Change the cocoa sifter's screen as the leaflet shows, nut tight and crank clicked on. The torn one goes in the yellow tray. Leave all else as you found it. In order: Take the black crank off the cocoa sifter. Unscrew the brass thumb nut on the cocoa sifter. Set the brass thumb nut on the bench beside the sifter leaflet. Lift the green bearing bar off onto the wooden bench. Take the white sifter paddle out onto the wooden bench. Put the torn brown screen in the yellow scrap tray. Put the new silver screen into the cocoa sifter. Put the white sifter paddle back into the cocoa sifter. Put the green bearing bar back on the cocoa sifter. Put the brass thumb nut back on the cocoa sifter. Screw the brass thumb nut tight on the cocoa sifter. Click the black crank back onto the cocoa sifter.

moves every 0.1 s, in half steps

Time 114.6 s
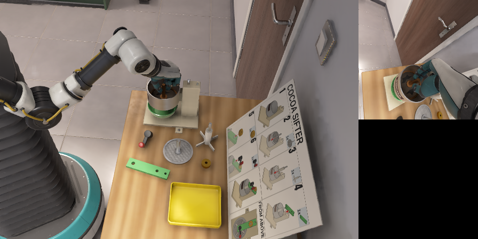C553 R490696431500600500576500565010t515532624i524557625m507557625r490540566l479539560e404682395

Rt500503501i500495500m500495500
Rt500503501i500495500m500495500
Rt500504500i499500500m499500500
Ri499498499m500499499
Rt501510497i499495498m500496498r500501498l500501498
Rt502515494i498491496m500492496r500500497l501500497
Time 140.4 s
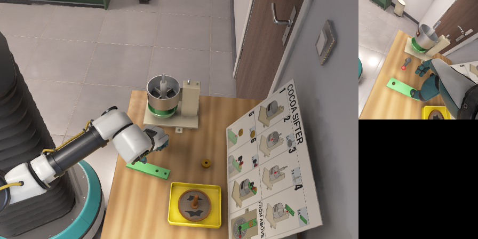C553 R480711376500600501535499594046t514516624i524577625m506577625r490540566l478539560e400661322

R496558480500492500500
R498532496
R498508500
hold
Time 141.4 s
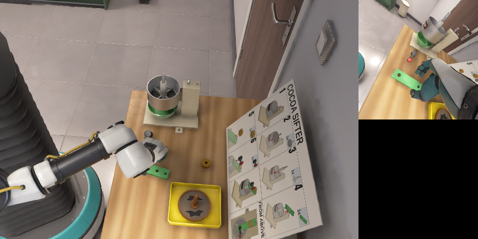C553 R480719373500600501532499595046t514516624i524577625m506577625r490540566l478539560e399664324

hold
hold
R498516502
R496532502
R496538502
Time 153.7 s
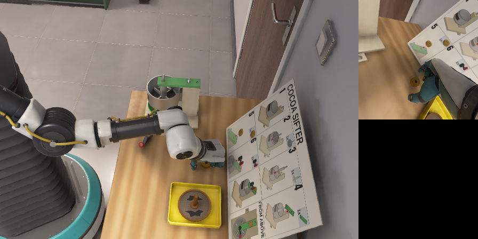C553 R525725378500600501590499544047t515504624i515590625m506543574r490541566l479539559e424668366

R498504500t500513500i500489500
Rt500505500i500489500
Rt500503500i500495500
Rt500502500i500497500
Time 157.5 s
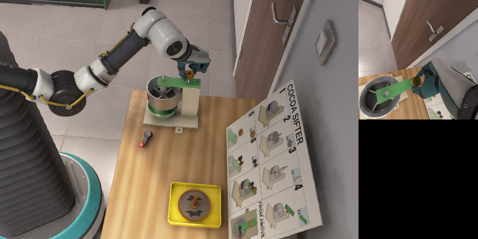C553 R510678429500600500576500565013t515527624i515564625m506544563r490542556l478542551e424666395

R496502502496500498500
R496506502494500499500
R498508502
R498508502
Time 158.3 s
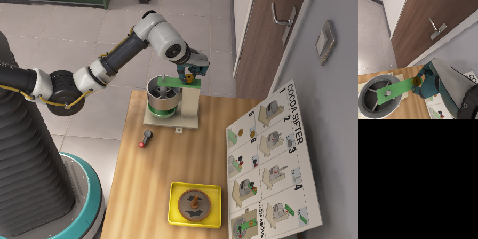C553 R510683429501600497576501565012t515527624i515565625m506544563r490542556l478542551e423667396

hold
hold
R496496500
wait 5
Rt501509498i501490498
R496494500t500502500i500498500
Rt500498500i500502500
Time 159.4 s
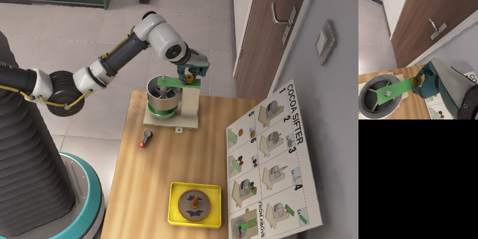C553 R510683429501600497576501565013t514527624i515566626m506544563r490542556l478542551e423667396

R498494500t500496500i500503500
R498494500t500492500i500507500m500500502r500499501l500499501
R496494498t500481500i500520499m500499506r500497503l500500503
R483496490504500500500t500481500i500520500m500498507r500499506l500499503
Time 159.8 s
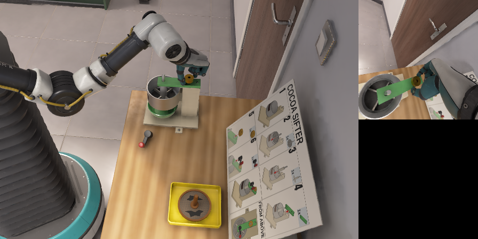C553 R510683429501600497576501565027t514518625i515575626m506544565r490541557l478541552e423667396

R469498475506500499500m500499507r500499505l501497504
R471500459t501494500m500500505l501498505
R480498452m500501504r500500502
R481496458r500500502l500501503
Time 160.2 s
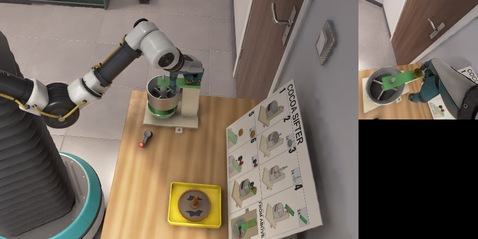C553 R506683422501600500576499565050t515504625i515594625m506543573r490540563l479539558e420672388

R472498469i500494500r500500502l500500502
R460498489i501492501r500500502
R455496509i502492501r500500502
R463496530i503493501
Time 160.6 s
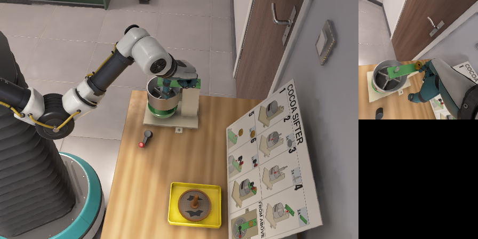C553 R500683418502600500576499565047t515504625i513588625m506544574r490540565l479539560e417676383

R479498545
R505498544i501501500
R524498533i500504500
R535498510i499505500
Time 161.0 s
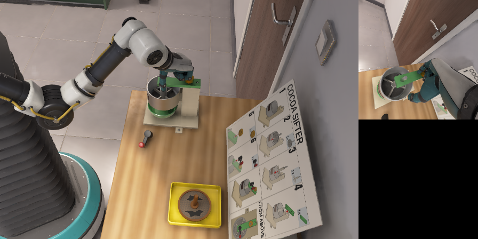C553 R499683426501600500575499566044t515504625i517582626m506544574r490540566l479539560e416675391

R539498489i499508499
R531496470i497509499
R517496458i497504499
R493496457i497498500
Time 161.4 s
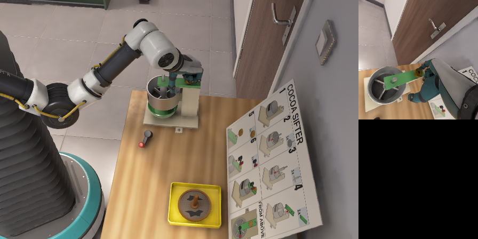C553 R505683422501600500575499566051t515504625i516596625m506544574r490540566l479539560e420672388

R472496467i498494500
R458496489i499494500
R457496511i501493501
R466496532i502494501
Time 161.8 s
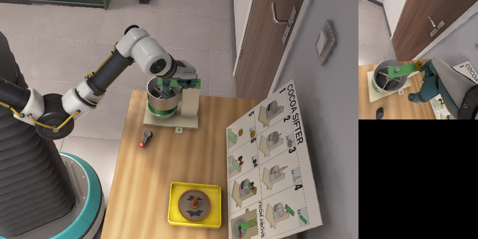C553 R500683418501600500576499565048t515504625i512590624m506544574r490540566l479539560e417676383

R479498545i503497501
R503498544
R524498533i502505500
R538498514i501508500
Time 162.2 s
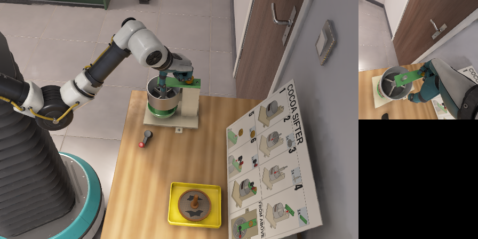C553 R499683425501600500576499565043t515504625i516580626m506544574r490540566l479539560e416675391

R541500493i500511500
R533498472i498511499
R519498456i497506499
R495496456
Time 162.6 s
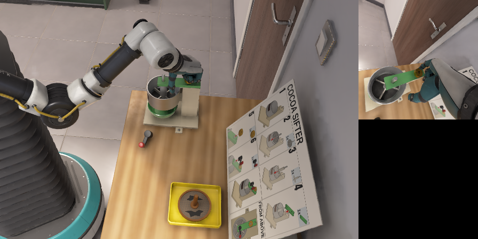C553 R505684422501600500575500566052t515504625i517597624m506544574r490540566l479539560e420672388

R474494467i497495501
R459496491i499494501
R455496511i500491501
R466498532i502492501
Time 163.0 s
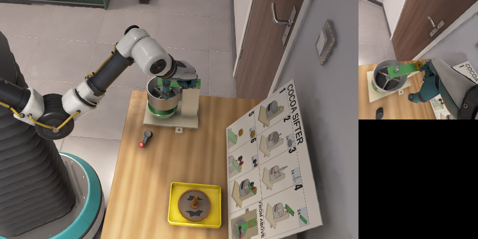C553 R500683417501600500576499565049t515504625i512591625m506544574r490540566l479539560e416676383

R479498547i503495501
R503498546i503500500
R522498536i502504500
R538498514i501508500
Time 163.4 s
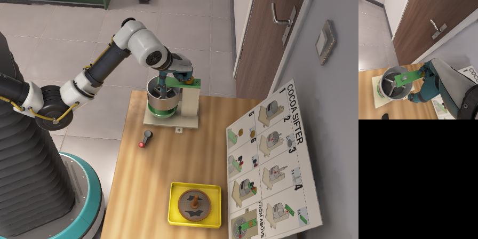C553 R499683425501600500576499565043t515504625i516580626m506544574r490540566l479539560e416675391

R541498493i500511500
R535498472i498511499
R521498455i498506499
R495498456i498499500
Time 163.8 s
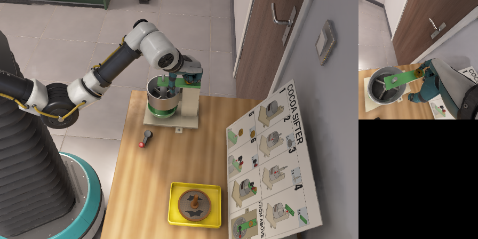C553 R505684422501600500575500566051t515504625i517597625m506544574r490540566l479539560e420672388

R476494465i497495501
R475496475i498494501
R490494483i499491501
R519496506i501495500
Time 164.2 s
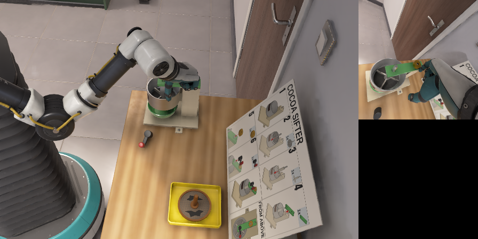C553 R502684416501600500576499565048t515504625i514591625m506544574r490540566l479539560e418674381

R540496532i501498500
R540498564i501500500
R523496578
R507496560
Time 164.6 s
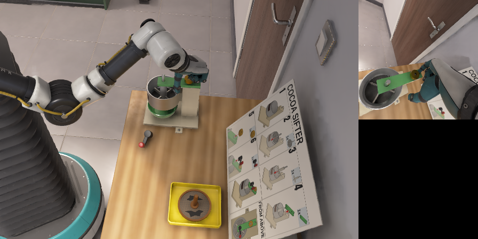C553 R510684426500600500576500566048t515504625i515589625m506544574r490540566l479539560e422669392

hold
hold
R498496496
hold
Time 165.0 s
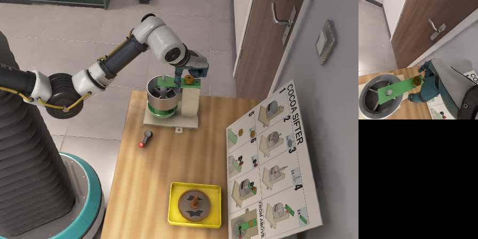C553 R510684429501600500576499565048t515504625i515589625m506544574r490540566l479539560e422668395

hold
hold
R498496504
hold
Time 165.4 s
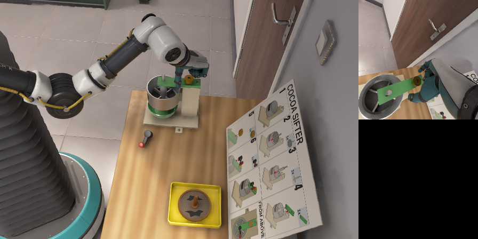C553 R510684429501600500576499565048t515504625i515589625m506544574r490540566l479539560e422668395

hold
hold
R482498488
R469498473
R471498459
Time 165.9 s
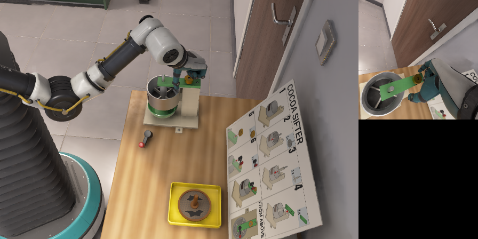C553 R507684427501600500576499565048t515504625i515589625m506544574r490540566l479539560e421670393

R482496454
R481496456500500502500
R474498465
R477498475i501493501
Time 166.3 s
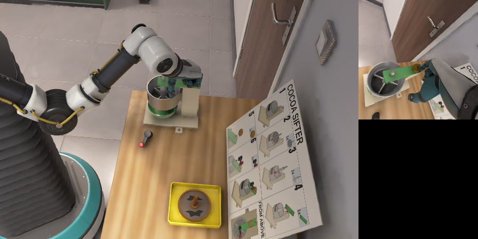C553 R504684418501600500576499565050t515504625i514594624m506544574r490540566l479539560e419673384

R490496483i502493501
R517496504
R538496532i500501500
R538498564
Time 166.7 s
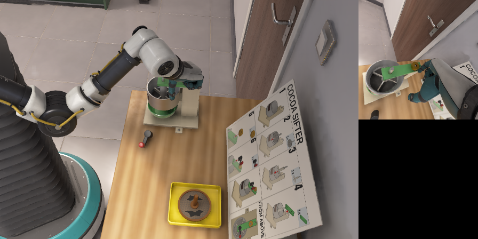C553 R506684418500600500576500565047t515504625i516588625m506544574r490540566l479539560e421672385

R523496578500494498500
R509496557500468498500
R501494524500440498500
R498496498500424500500
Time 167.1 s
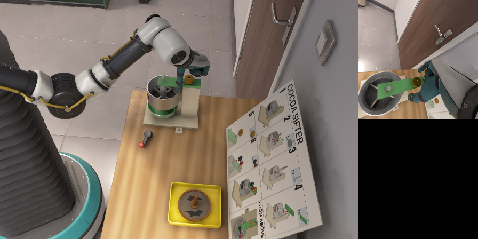C553 R510684430500600500561500579048t515504625i515589625m506544574r490540566l479539560e425666392

R498496496500418500500
R498496498500418500500
R498494502502420500500
R496494502502432500500
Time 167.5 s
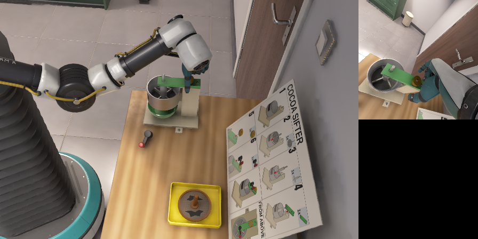C553 R510684429500600500510500600048t515504625i515589625m506544574r490540566l479539560e435653391

R496494502500444500500
R496496500500450500500
R496494500500464498500
R494494499500480498500
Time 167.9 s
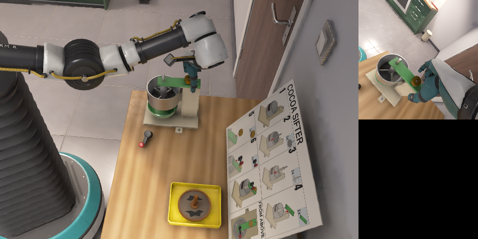C553 R510684429500600500475500597048t515504625i515589625m506544574r490540566l479539560e441638395

hold
R496496500500500500500
hold
hold
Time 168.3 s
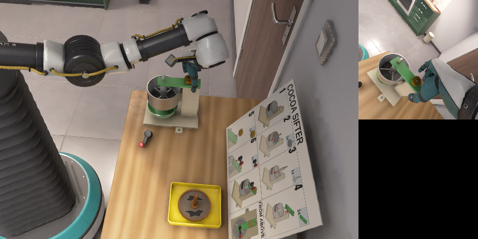C553 R510684429500600500473500596048t515504625i515589625m506544574r490540566l479539560e442637396

hold
hold
R494496499
hold
R494496499
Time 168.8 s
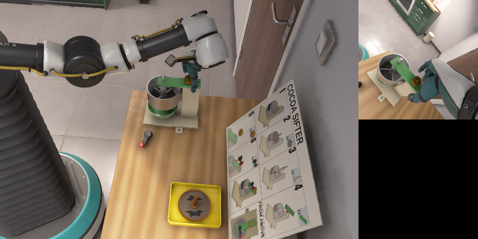C553 R510684429500600500473500596048t515504625i515589625m506544574r490540566l479539560e441637396

hold
hold
hold
Rt500510500i500488500
hold
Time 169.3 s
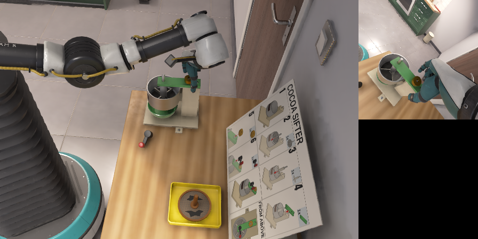C553 R510684429500600500473500596044t515506625i515586626m506544574r490540566l479539560e441638396

Rt500510500i500489500
Rt500509500i500488500
Rt500509500i500488500
Rt500509500i500487500
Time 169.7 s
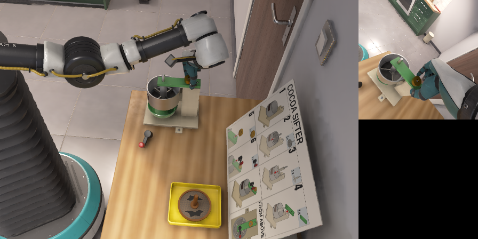C553 R510684429500600500473500596023t515519625i515570626m506544574r490540566l479539560e441638396

Rt500511500i500494500
Rt500506499i500497499
Rt500505498i501491497m500500499r500500499l500500499
Rt501514495i503480493m500500497r500500497l501500497
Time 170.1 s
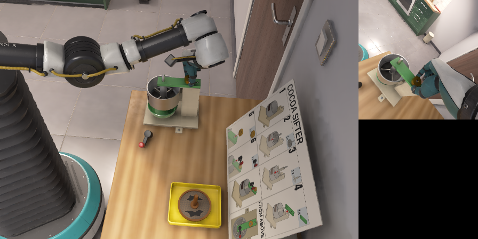C553 R510684429500600500473500596014t515526624i515566626m506544574r490540566l479539560e441638396

R496496498t502525491i505470488
Rt502525491i505470487m500500497r500500497l501501497
R496496496500510500500t502527490i505469486m500500497r500500497l501500497
R496496496500530500500t503527490m500500497l500500498
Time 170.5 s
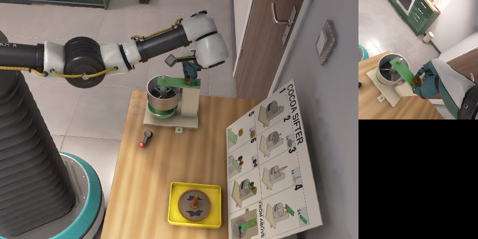C553 R510684429500600501474500597011t514528623i518564625m506544570r491540562l479539556e441639395

R496496496500546500500t505526490m500500497r500500497l500500498
R496496498500556500500t506526490m500500497r500500497l500500498
R496496498498568500500
R496496498498578500500t507526490m500500497r499501498l500501498
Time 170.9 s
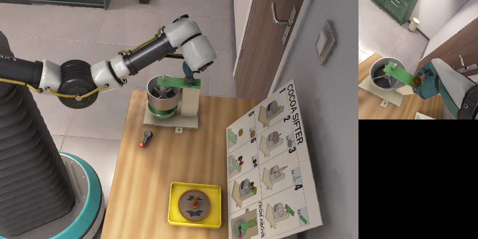C553 R510684429500600500511500599011t513528623i517564625m506544566r491540559l479539553e434654391

R496496498500580500500
R496496498500580500500
R496496498500580498500i504469487m500501498r500501499l500501499
R496496498498582498500
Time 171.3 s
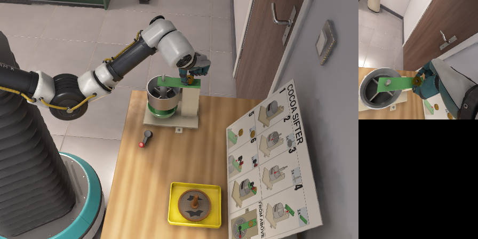C553 R510684429500600501561499579011t515528623i516564625m506544564r490541557l479541552e425666392

R494496499498582500500
R494496499500582500500r500502499l500501499
R496496498500580500500
R494496499498568500500
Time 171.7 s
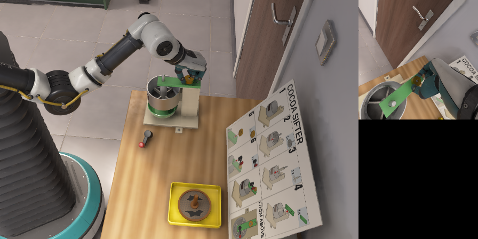C553 R510684429501600501594499535011t517529623i515565626m507545563r490543556l478542551e418670401

R494496501498538500500
hold
hold
Rt502521493i505474490
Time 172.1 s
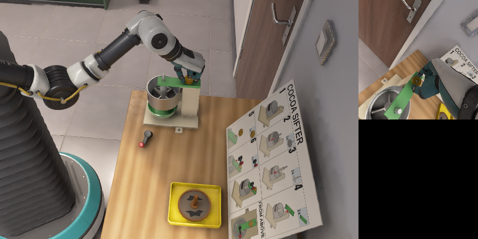C553 R510684429501600501598499519011t517529623i515565626m507545562r490543556l478542551e416670404

R496494500t501508498i502490497
Rt500499500i499501500
R494496503500494500500t500497500i495503500
R496498500498464500500t500495500i498504500
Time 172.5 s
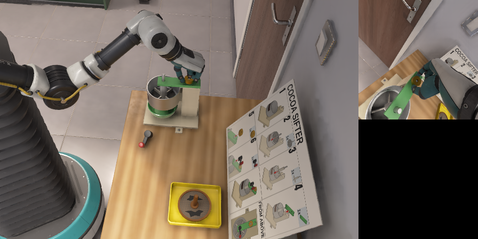C553 R510684429501600500598499520015t517527624i516568626m507545562r490543556l478542551e417670404

R496498498498430500500t500488500i499511499m500499505r500499502l500499501
R498496498500408500500t499491501i500512499m500498507r500498506l501498505
R498496500502404500500i500510499m500498508r500499504l500498504
R498496502502404502500i500502500m500500506r500499503l501498506
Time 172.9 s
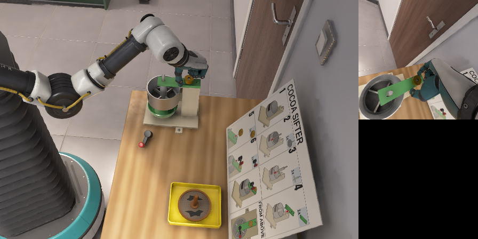C553 R509684429501600500573500568030t516517624i515580625m507543569r490541560l478540554e423668394

R498494502500404500500t499500500i500498500m500501504r500498504
R496494502500402500500i500497500m500501503l501500504
R496494502502406500500i500498500l500500502
R496494500502420502500r500500502
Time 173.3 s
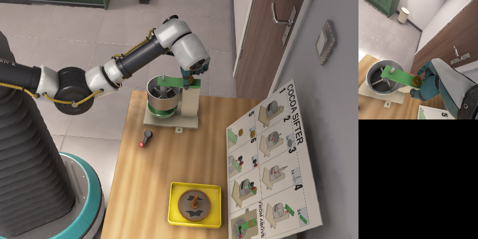C553 R510684429501600499516501599029t515517624i515578625m507544574r490539564l479539559e433656391

R498494500502438500500r500501501
R498496500500446500500r500501501
R496496502500456500500
R494494503500474500500
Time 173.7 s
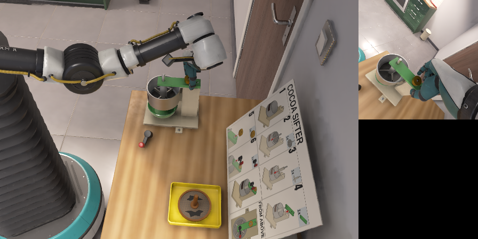C553 R510684429500600500477500597029t515517624i515577625m506544574r490540566l479539559e441640395

hold
hold
hold
Rt500503500i500497500
Rt500512500i500488500
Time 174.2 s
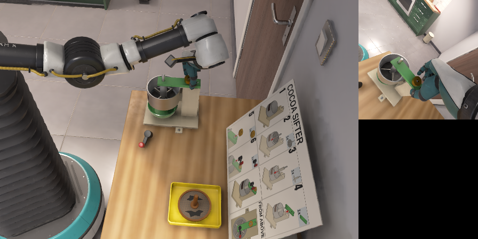C553 R510684429500600500473500596028t515517624i515577625m506544574r490540566l479539559e441638395

hold
Rt500511500i501488500
Rt500503499i501496499
Rt501512496i502486495m500500498r500500498l500501498
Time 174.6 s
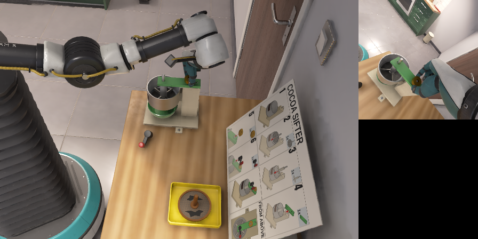C553 R510684429500600500473500596013t515527625i515567626m507544574r490540566l479539559e441638395

Rt502524491i504476490m500500497r500500497l501500497
Rt503527490i505472489m500500497l501501497
Rt503528489i505472488m500500497r500500497l501501498
R494496499500516500500i499472488m500500497r500500497l500500498
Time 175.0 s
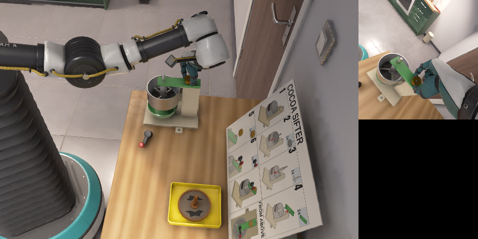C553 R510684429500600500473500596009t510530623i524564625m507544571r490540562l479540556e441638395

R494494499500536498500t510527490m500500497l500500498
R498494498500548498500i504473489m500500497r500500497l500500498
R496496498500558500500
R496496500500570500500t509528489i501472488m500500497r500501497l500501498
